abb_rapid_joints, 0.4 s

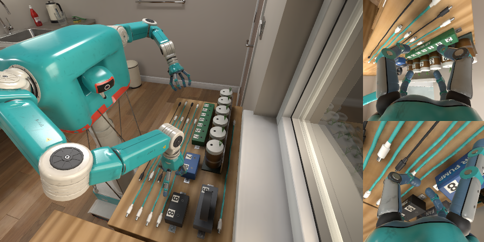R joints 69 40 -83 90 78 -73 64, 459 -165 42, -1 0 -100, 100 2 -1, 17, tips 0 -16 111, 96 0 108, 0 14 111, -96 0 108. L joints 4 85 -20 138 63 -47 -30, 360 306 157, 47 -37 -80, 5 92 -39, 72, tips 0 43 123, 42 0 123, 0 -42 123, -42 0 123. Torso joints 472. Base. Camera 628 -539 672, -24 72 -66, 96 29 -4
T_ROB_R: MoveAbsJ [68.9,40.4,-82.7,90.3,77.9,-72.9,64.0], vmax, fine, tool0;
T_ROB_R: g_MoveTo 17.0;
T_ROB_R: Set_thumb [0.0,-16.3,111.1];
T_ROB_R: Set_index [96.4,0.0,108.4];
T_ROB_R: Set_middle [0.0,14.2,111.3];
T_ROB_R: Set_ring [-96.4,0.0,108.4];
T_ROB_L: MoveAbsJ [4.2,84.7,-20.1,138.5,62.5,-47.5,-30.2], vmax, fine, tool0;
T_ROB_L: g_MoveTo 71.8;
T_ROB_L: Set_thumb [0.0,42.9,123.0];
T_ROB_L: Set_index [42.3,0.0,123.0];
T_ROB_L: Set_middle [0.0,-42.3,123.0];
T_ROB_L: Set_ring [-42.4,0.0,123.0];
Set_torso [472.4];
Set_base [0.0,0.0,0.0];

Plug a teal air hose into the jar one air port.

T_ROB_R: MoveAbsJ [67.1,38.3,-82.8,86.2,76.6,-71.5,66.9], vmax, fine, tool0;
T_ROB_R: g_MoveTo 14.9;
T_ROB_R: Set_thumb [0.0,-14.6,110.9];
T_ROB_R: Set_index [96.3,0.0,108.3];
T_ROB_R: Set_middle [0.0,13.8,111.5];
T_ROB_R: Set_ring [-96.3,0.0,108.3];
T_ROB_L: Set_thumb [0.0,42.8,123.0];
T_ROB_L: Set_index [42.7,0.0,123.0];
T_ROB_L: Set_middle [0.0,-42.7,123.0];
T_ROB_L: Set_ring [-42.7,0.0,123.0];
Set_base [0.1,0.0,0.0];
